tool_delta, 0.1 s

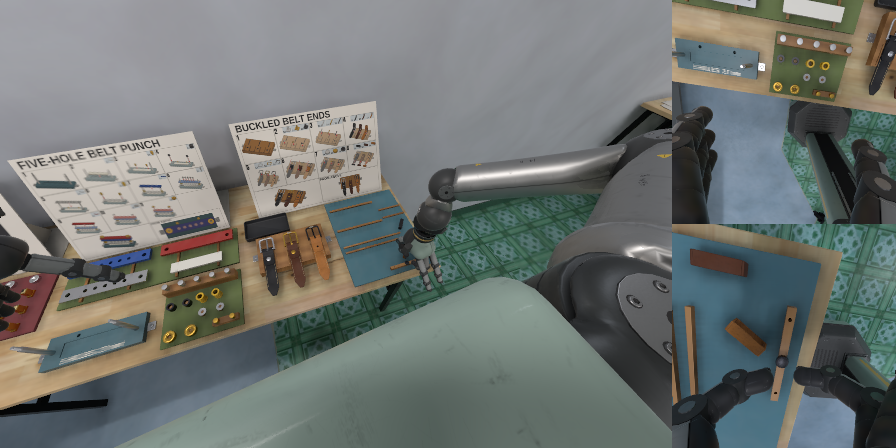R 239 657 331, 2 100 -1, 53 -2 -85, 16, tips 0 -18 129, 23 102 129, 0 16 131, -23 103 129. L -443 354 121, 0 100 0, 93 0 37, 126, tips 0 76 145, 23 -74 147, 0 -74 147, -23 -74 147. Base. Head -22 54. Camera 701, 0 81 59, 100 0 0

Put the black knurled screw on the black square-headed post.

R499500501500500500501t500500500i500499500m500500500r500500500 L500500500 B500500500 E501500
